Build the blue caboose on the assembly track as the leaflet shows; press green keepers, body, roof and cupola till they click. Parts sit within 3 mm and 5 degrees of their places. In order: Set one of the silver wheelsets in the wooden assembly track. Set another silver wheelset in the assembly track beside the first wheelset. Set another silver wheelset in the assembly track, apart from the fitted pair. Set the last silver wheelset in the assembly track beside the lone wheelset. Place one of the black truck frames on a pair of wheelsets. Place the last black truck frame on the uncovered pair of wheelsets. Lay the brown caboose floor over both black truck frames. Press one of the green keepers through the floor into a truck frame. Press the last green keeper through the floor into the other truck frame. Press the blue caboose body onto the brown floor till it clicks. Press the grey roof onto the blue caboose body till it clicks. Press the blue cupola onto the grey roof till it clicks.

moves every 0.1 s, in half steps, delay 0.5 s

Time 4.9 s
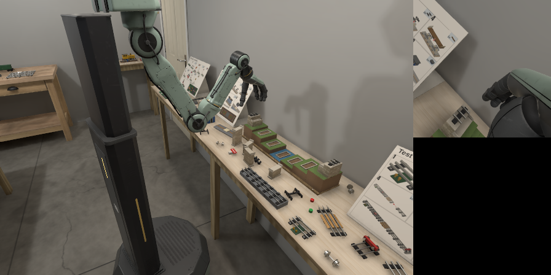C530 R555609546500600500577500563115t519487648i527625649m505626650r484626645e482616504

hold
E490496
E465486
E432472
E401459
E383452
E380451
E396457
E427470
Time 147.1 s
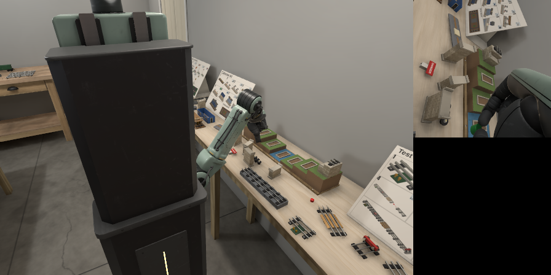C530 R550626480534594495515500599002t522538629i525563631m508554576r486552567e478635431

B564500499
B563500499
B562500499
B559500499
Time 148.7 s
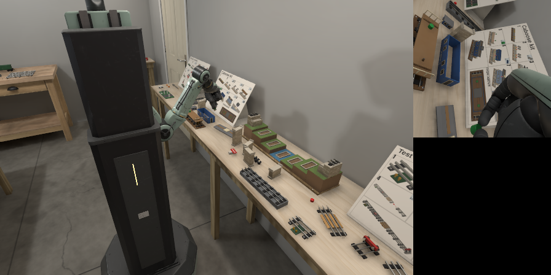C530 R507626571534594495516500599002t522538629i525563631m508554576r486552567e436635520

B508500500
hold
hold
hold
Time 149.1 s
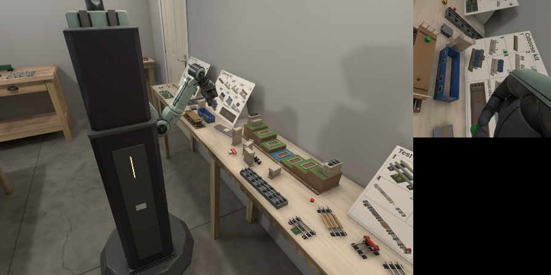C530 R503626581534594495516500599002t522538629i525563631m508554576r486552567e431635530

R486514509500504500500
R471530522500508500500
R459542532500510500500
R450548535500512500500
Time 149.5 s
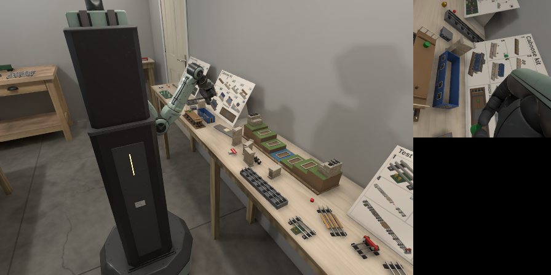C530 R501626583534594495516500599002t522538629i525563631m508554576r486552567e430635532

R445554538501512499500
R445558541501512499500
R450558538500512500500
R460552531500510500500
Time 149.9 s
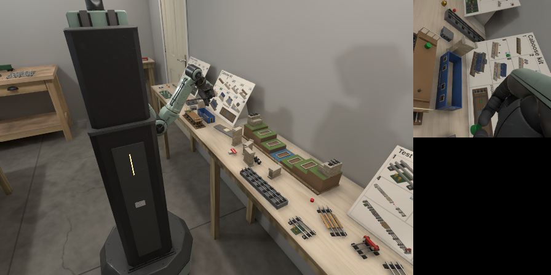C530 R497631586533594493520500598002t522538629i525563631m508554576r486552567e423638532

R476546516
R492538503
R499522499
hold
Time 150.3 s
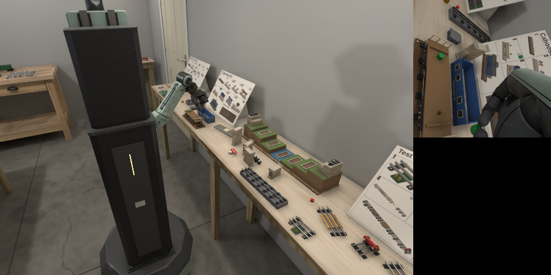C530 R486643595533594490529500596002t522538629i525563631m508554576r486552567e409643530

hold
hold
R497504503
R496510504501502499500
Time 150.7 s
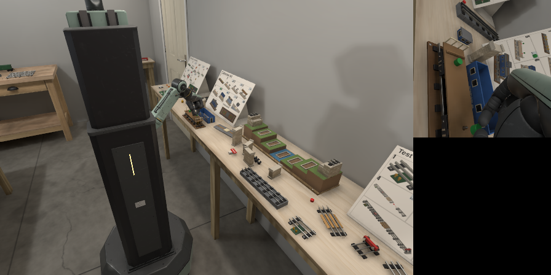C530 R481653598532594489533500595002t522538629i525563631m508554576r486552567e404645527

R497514503
R499514501
R500516500
R500520500
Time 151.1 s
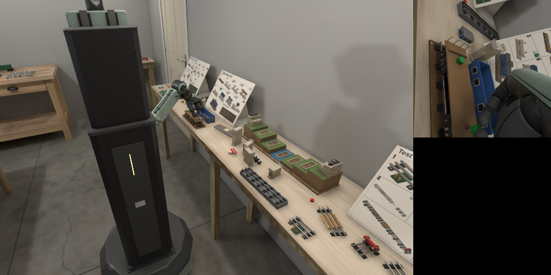C530 R481654599532594489533500595002t522538629i525563631m508554576r486552567e403645527

R500520500t503507497
Rt503506497i501497499
Ri500497499m500500501r500499502
Rm500500503
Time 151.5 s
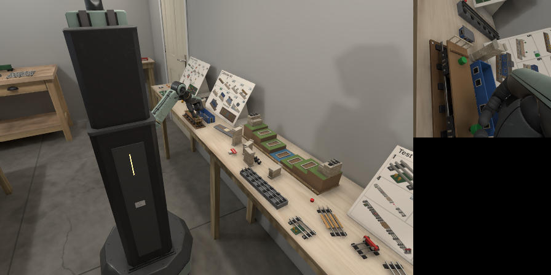C530 R481655599533594490533498594002t522537629i525563630m508554576r486552567e402645526

hold
hold
R499508499t501506498i501494497m500499501r500500502
R499514499m500499502r500499502
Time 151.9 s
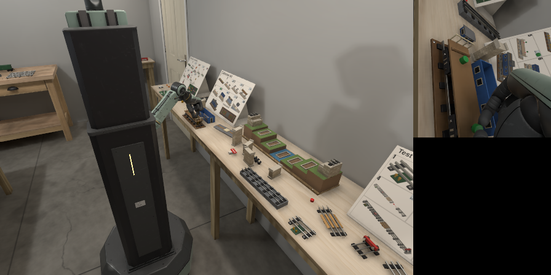C530 R481657599533594490533499594002t523538628i525564631m508554576r486551568e402645525

R499518499t501507498i501493497r500499503
R497520497t502507498m500500502
R497524497t503508498i502492496r500500501
R497526497
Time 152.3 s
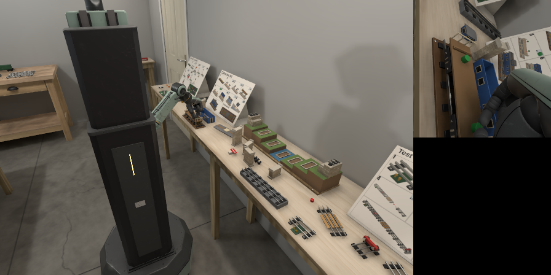C530 R481657599533594490533499594001t523538628i525564631m508553579r486551570e401645525

Rt502508498i502489494r500500499
hold
Rt503509498i502488494m500500499
R500522497
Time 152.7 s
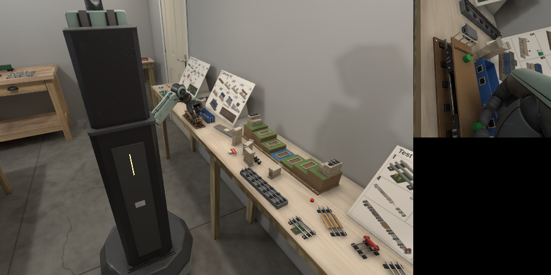C530 R480658599533594490533498594001t521539627i525565631m508553581r486550572e401645524

R501520499t503507498i502490495r500501499
R503510500t501502500i499496498r500500499
R503500503t500499500i498500500m500500501r500500501
R504498501497500500500i499501500r500499501
R503498500t500499500
